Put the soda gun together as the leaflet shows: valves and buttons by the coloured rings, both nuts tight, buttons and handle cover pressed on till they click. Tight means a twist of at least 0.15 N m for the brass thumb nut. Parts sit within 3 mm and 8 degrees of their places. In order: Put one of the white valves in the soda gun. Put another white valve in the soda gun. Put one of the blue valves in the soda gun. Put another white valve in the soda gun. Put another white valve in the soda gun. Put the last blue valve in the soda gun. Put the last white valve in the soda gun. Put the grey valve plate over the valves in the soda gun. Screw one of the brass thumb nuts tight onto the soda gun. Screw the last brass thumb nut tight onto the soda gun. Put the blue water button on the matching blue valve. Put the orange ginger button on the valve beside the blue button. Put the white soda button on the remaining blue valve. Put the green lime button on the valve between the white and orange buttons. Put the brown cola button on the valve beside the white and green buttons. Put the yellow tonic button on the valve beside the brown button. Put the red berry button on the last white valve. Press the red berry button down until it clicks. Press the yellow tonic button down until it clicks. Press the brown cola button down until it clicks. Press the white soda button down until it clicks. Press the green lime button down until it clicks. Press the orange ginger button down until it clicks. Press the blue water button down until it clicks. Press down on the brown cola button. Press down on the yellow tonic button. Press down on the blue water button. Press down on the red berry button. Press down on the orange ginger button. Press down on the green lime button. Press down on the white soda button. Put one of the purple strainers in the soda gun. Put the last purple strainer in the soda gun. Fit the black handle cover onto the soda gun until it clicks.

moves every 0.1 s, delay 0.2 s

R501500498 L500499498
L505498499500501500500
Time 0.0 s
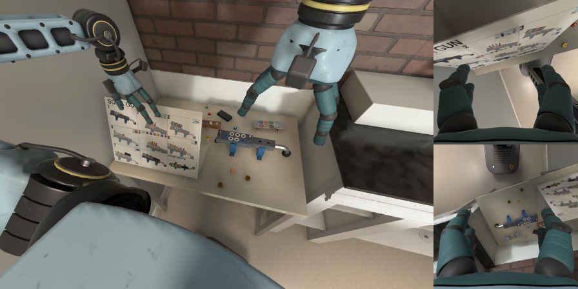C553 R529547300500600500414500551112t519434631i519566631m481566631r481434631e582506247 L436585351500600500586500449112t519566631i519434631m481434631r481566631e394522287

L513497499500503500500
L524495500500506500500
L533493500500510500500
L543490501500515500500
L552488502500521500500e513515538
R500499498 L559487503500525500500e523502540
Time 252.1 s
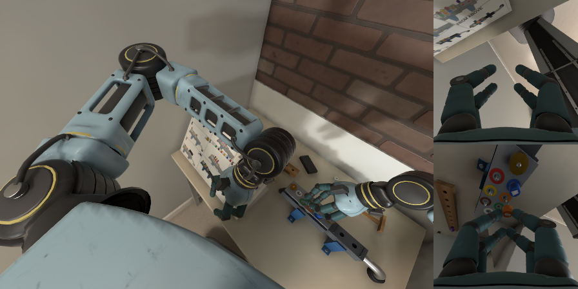C553 R576625286461591516463500407013t518489632i519517632m481507630r481494631e620561206 L503605282467594493523501403030t518523631i519477631m481477631r481523631e462544333

R500513503
R500514502
R499513500
R499510499
R499507499
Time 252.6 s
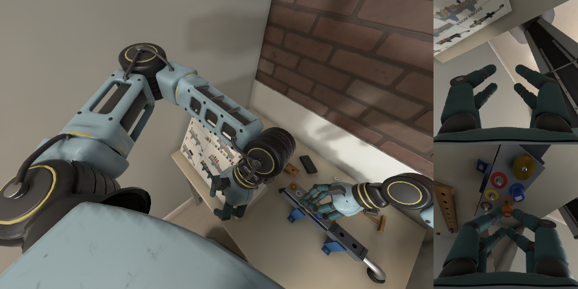C553 R576628287459590515463499407013t518489632i519517632m481507630r481494631e620562207 L503605282467594493523501403030t518523631i519477631m481477631r481523631e462544333

R499503499
hold
Ri500491497m500496498r500504498
Rt501505498i500490497m500495498r500505498
Rt501506498i500489497m500494498r500506498
Rt500505498i500491497m500495498r500505498
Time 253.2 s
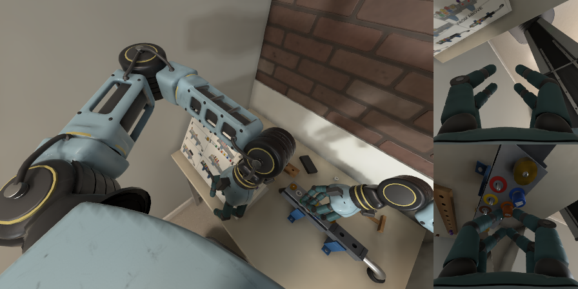C553 R577631287459590516463499407012t518489631i519518632m481507630r481494631e620563207 L503605282467594493523501403030t518523631i519477631m481477631r481523631e462545333

Rt500501499i500497499m500498499r500502499
Rt500499500i500501500m500501500r500499500
Rt500496500i500503500m500504500r500496500
Rt500494500i500505500m500505500r500495500
Rt500489500i500510499m500511500r500487500
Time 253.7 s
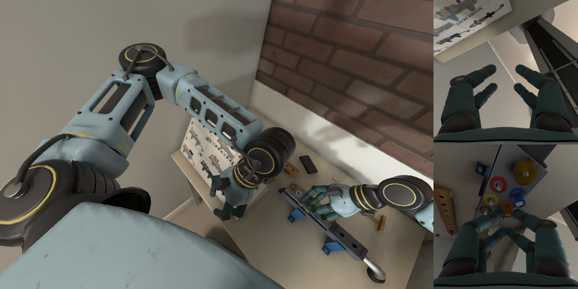C553 R577631287459590516463499407014t518489631i519519632m481508631r481494631e620563207 L503605282467594493523501403030t518523631i519477631m481477631r481523631e462545333

Rt500493500i500506499r500488500
Ri500500499m500508500
Ri500495500
hold
R499499500
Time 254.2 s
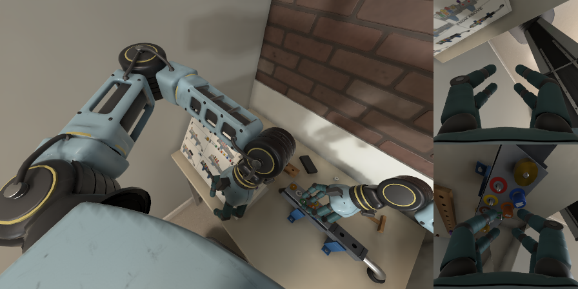C553 R577631287459590516463499407030t518479631i519525631m481519631r481481631e620563207 L503605282467594493523501403030t518523631i519477631m481477631r481523631e462544333

hold
R499497500
R499490499
R500483500500502500500
R507478505500506500500
R517479512500512500500
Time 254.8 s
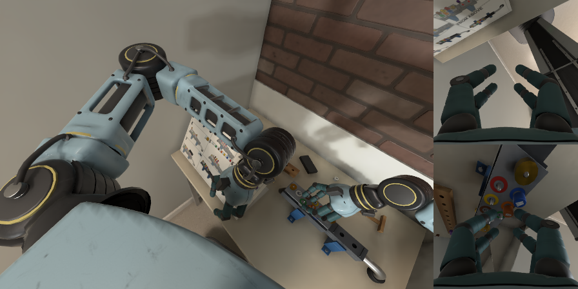C553 R577630287459590516463499407026t518479631i519521631m481521631r481480631e620563207 L503605282466594493523501403030t518523631i519477631m481477631r481523631e462544333

R529488520500520500500
R538500527500527500500
R544511531500534499500e500499506
R547517532500539499500
R548520533500543499500
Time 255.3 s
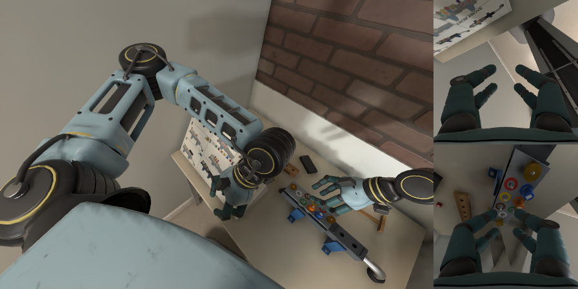C553 R584624292462590522447499415026t518479631i519521631m481521631r481480631e620561206 L503605282467594493523501403030t518523631i519477631m481477631r481523631e462544333

R548521532500545499500
R548522531500546499500
R548522531500546498500
R548522531500546498500
R548522531500544498500
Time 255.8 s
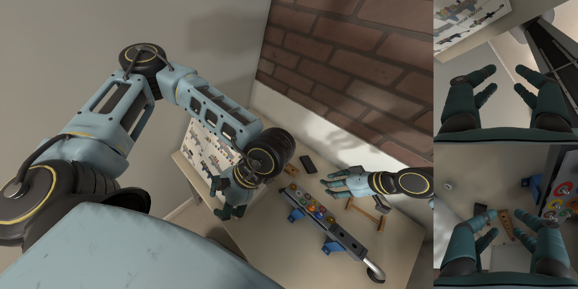C553 R601631304477590537413498450026t518479631i519521631m481521631r481480631e620563210 L503605282467594493523501403030t518523631i519477631m481477631r481523631e462544333

R547521529501541499500
R545520527501537499500e490509534
R541518525501532499500
R536516522500526499500
R529513518500519499500
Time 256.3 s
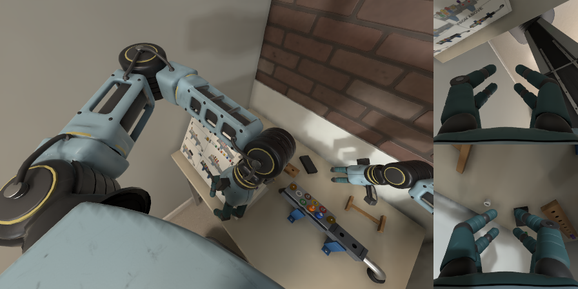C553 R621640316502591542400499506026t518479631i519521631m481521631r481480631e617567221 L503605282467594493523501403030t518523631i519477631m481477631r481523631e462544333

R522510514500513499500
R513506508
R506503504
hold
hold
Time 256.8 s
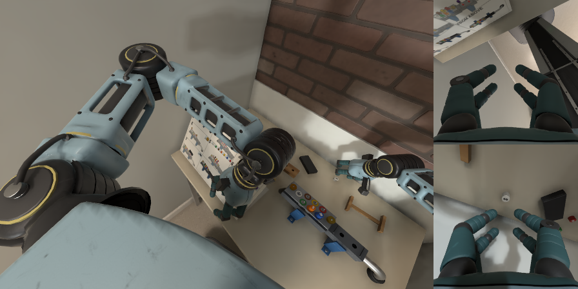C553 R635646324514591539407499536026t518479631i519521631m481521631r481480631e613570231 L503605282467594493523501403030t518523631i519477631m481477631r481523631e462544333

hold
hold
R498507500
R497514501500501499500
R497520501
R496521501
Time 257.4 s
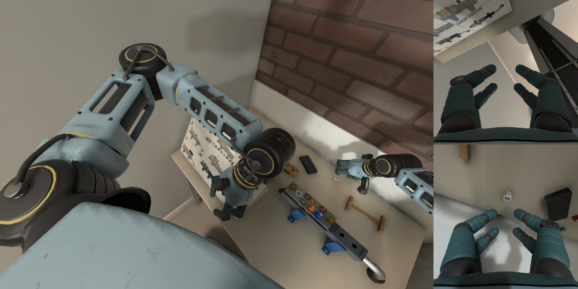C553 R635647324515591539407500537026t518479631i519521631m481521631r481480631e613570232 L503605282467594493523501403030t518523631i519477631m481477631r481523631e462545333

R497520500
R498518500
R499514499
R499510499
hold
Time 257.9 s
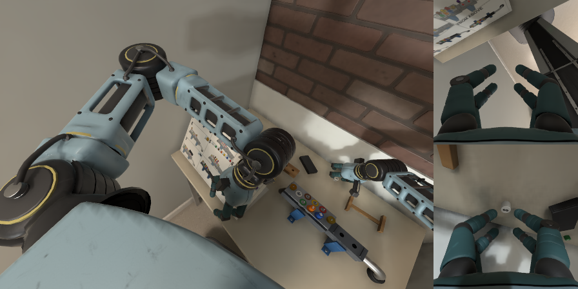C553 R635655325516591539407500537026t518479631i519521631m481521631r481480631e610574234 L503605282467594493523501403030t518523631i519477631m481477631r481523631e462545333

hold
R499501499
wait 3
Rt500505500i500495500m500496500r500504500
hold
Rt500505500r500504500
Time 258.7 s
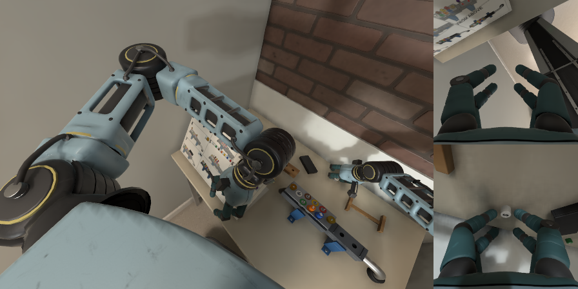C553 R635657325516591539407500538026t518479631i519521631m481521631r481480631e609575235 L503605282467594493523501403030t518523631i519477631m481477631r481523631e462545333

Rt500505500i500495500m500496501r500504501
Rt500505500i500495500m500496501r500504501
Rt500505500i500495500m500496500r500505500
Rt500501500i500499500m500495500r500506500
Rm500494500r500506500
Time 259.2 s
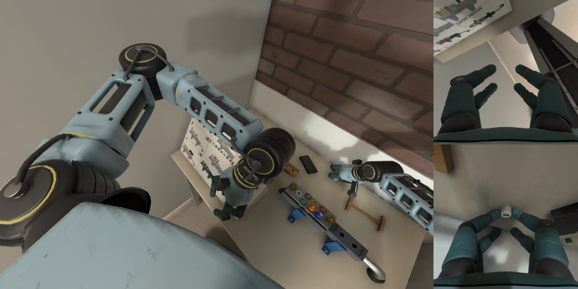C553 R635657325516591539407500537015t518486631i519517631m481515631r481485631e609575235 L503605282467594493523501403030t518523631i519477631m481477631r481523631e462545333

Rr500505500
Rm500495500r500506500
Rm500494500
Rt500504499i500494498m500495498r500505498
Rt500508497i500489496m500491495r500508495
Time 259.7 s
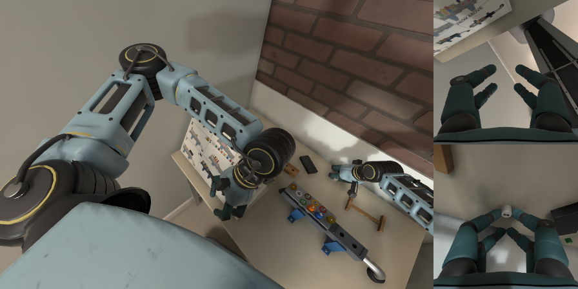C553 R635657325516591539407500537014t518486631i519517631m481509631r481493631e609575235 L503605282467594493523501403030t518523631i519477631m481477631r481523631e462545333

Rr500509495
Rt500508497i500488496m500491495r500509495
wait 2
R499493499500499500500
R497485498500498500500
R491473496500495500500t500506498i500490497m500493497r500507497
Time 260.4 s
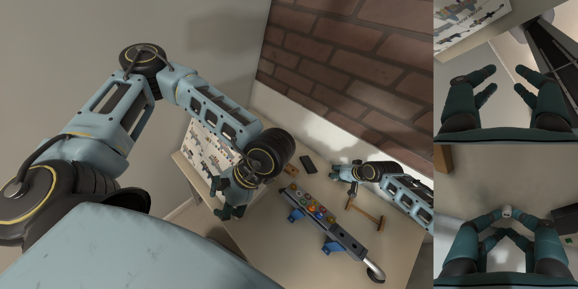C553 R635657325516591539407500537012t518488631i519516631m481506630r481495630e609575235 L503605282467594493523501403030t518523631i519477631m481477631r481523631e462545333

R483465493500491500500t500504499i500493498m500496498r500504498
R470461488500485500500m500497499e517478476
R458460483500479500500m500495498r500505498
R448462479500473500500t500505498i500491497m500494498r500506498
R442465476500469500500t500506498i500490497m500493497r500507497
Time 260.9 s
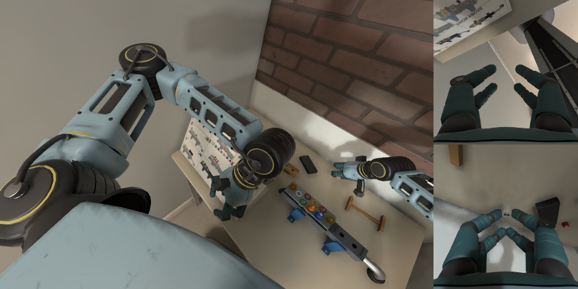C553 R629646323512590541404500528013t518487631i519516631m481507631r481494630e613571230 L503605282466594493523500403030t518523631i519477631m481477631r481523631e462544333

R439466475500466500500t500507497i500489496m500492496r500508496
R437468474500465500500i500488496m500491496r500509496
R436470474499465501500
R435473473499465501500
R434478473499466501500e503491491
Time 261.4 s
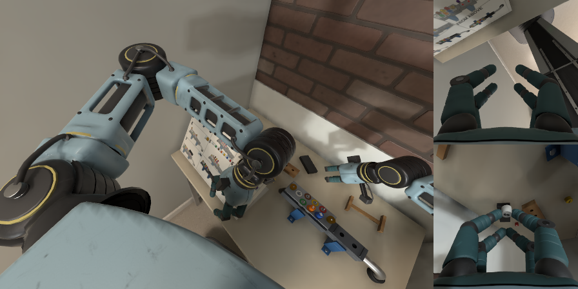C553 R609634316497590543400501492012t518488631i519516631m481506630r481495630e619564218 L503605282466594493523500403030t518523631i519477631m481477631r481523631e462544333

R435482473500469501500
R439487475500473501500
R446492477499479500500
R456495481499484500500
R466498485499489500500
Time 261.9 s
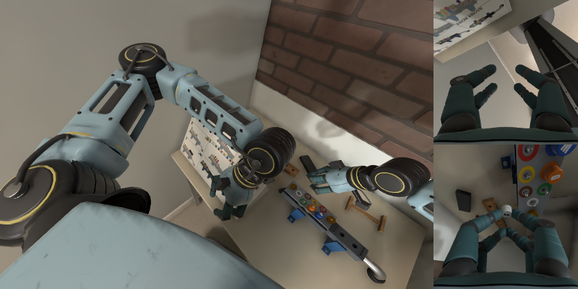C553 R585626306480590538413501451012t518488631i519516631m481506630r481495630e620561214 L503605282466594493523500403030t518523631i519477631m481477631r481523631e462544333

R478499490i500489496m500493497r500508497
Rt500504499i500492498m500496498r500505498
Ri500493498r500504498
R498499499500499501500
hold
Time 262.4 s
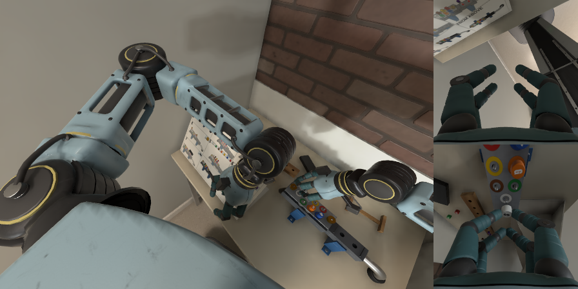C553 R572625300475591533421501439012t518488631i519516631m481507630r481494631e620561215 L503605282467594493523501403030t518523631i519477631m481477631r481523631e462544333

hold
hold
R499504501502500501500
R500508502503500502500
R500512501503500503500
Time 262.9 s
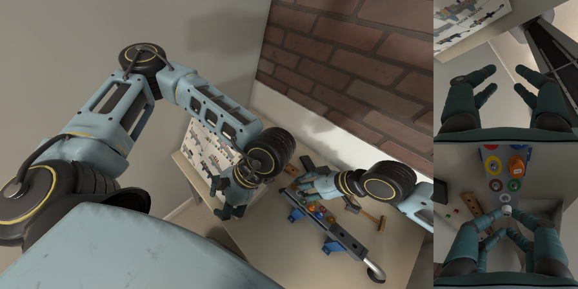C553 R572625300474591533422500438012t518487631i519516632m481507630r481494631e620561214 L503605282467594493523501403030t518523631i519477631m481477631r481523631e462544333

R500514500
R499513499
R499511500
hold
hold
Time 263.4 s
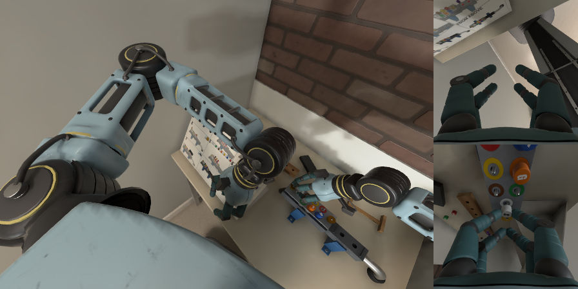C553 R572629301471589536422499438012t518487631i519516632m481507630r481494631e619563214 L503605282467594493523501403030t518523631i519477631m481477631r481523631e462544333

hold
Rt500503499i500494498m500497499r500503499 L504500494
Rt500501500i500498500m500499500r500501500 L510500489
Rt500499500i500501500m500501500r500499500 L519500481
Rt500497500i500503500m500503500r500497500 L525500475
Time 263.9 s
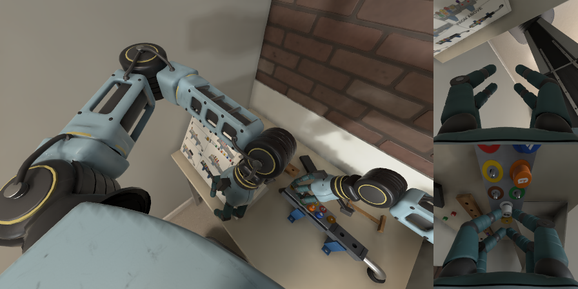C553 R572630301471589536422499438012t518488631i519516632m481507631r481494631e620564214 L504605281467594493523501403030t518523631i519477631m481477631r481523631e463544333

Rt500495500i500505500m500505500r500495500 L528500471
R499497499t500491500i500509499m500512500r500487500 L527500470
R499489499t500494500i500505499 L523500474499500499500
R500480498i500500499r500491500 L518500479
R507469494i500497500m500504500 L511500486
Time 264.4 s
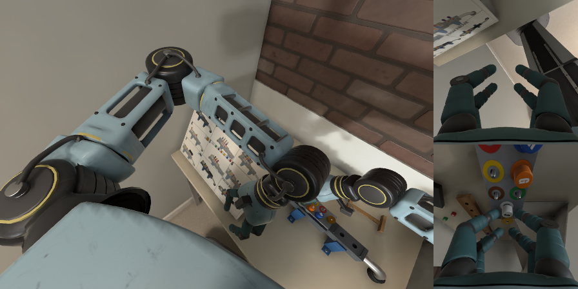C553 R572630301471589536422499438026t518480631i519523631m481515631r481486631e619564214 L513605272466594493522501403030t518523631i519477631m481477631r481523631e476545329

R516462489
R525459484500500499500
R529461481
R527468482
R522476485
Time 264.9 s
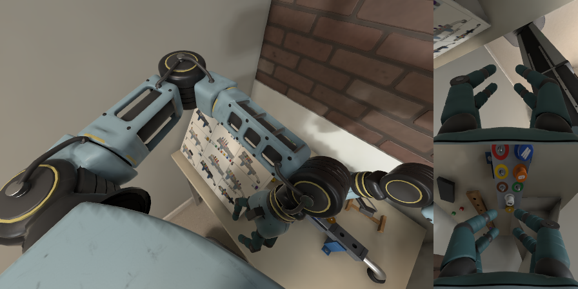C553 R578618298472589536421500438026t518479631i519521631m481520631r481480631e620560208 L517605267467594492522500403030t518523631i519477631m481477631r481523631e483545326

R513485491
R506492496500500500500
hold
hold
R499499499
